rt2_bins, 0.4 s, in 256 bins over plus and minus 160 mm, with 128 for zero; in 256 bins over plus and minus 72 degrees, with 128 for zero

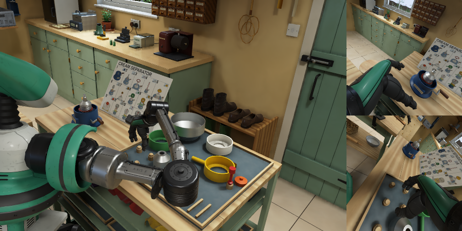R 381 -296 111, -1 0 -100, 69 72 0, 62, tips 15 9 124, 24 85 125, 6 85 125, -10 40 66, -22 39 60. L 577 242 171, 25 -78 -57, -95 -30 1, 96, tips 15 12 123, 23 -106 124, 6 -106 125, -10 -40 66, -21 -39 60. Base. Camera -562 -569 738, 88 13 -45, 17 -98 5

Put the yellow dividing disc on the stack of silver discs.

0 81 70 116 128 128 141 91 128 128 128 128 128 128 128 128 128 128 128 128 128 128 128 128 128 128 128 128 128 0 128 128 128 128 128 128 128 128 128 128 128 128 128 128 128 128 128 128
